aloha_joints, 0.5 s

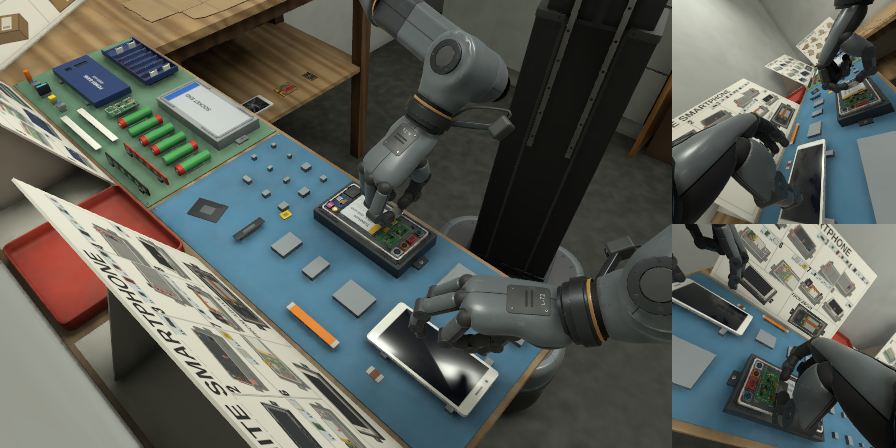R joints 5 38 -53 117 -11 -85 88, 442 -152 54, 0 0 -100, 90 -44 0, 6, tips 17 29 108, 25 59 109, 6 44 71, -13 40 63. L joints 85 30 -123 61 -146 -32 -119, 596 -2 74, 10 -33 -94, -25 91 -34, 60, tips 17 -8 124, 27 -84 125, 6 -85 124, -13 -41 67. Torso joints 753. Camera 934 34 604, -58 -33 -74, -49 87 -1
[1.489, 0.532, -2.139, 1.064, -2.549, -0.558, -2.078, 0.63, 0.017, -0.008, 0.124, 0.027, -0.084, 0.125, 0.006, -0.085, 0.124, -0.013, -0.041, 0.067, 0.080, 0.661, -0.931, 2.042, -0.200, -1.488, 1.529, 0.06, 0.017, 0.029, 0.108, 0.025, 0.059, 0.109, 0.006, 0.044, 0.071, -0.013, 0.040, 0.063, 0.753]

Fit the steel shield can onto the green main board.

[1.488, 0.532, -2.139, 1.063, -2.549, -0.559, -2.078, 0.63, 0.017, -0.008, 0.124, 0.027, -0.085, 0.125, 0.006, -0.086, 0.124, -0.013, -0.041, 0.067, 0.091, 0.629, -0.968, 1.975, -0.229, -1.437, 1.540, 0.04, 0.017, 0.030, 0.106, 0.025, 0.058, 0.108, 0.006, 0.044, 0.071, -0.013, 0.040, 0.063, 0.753]
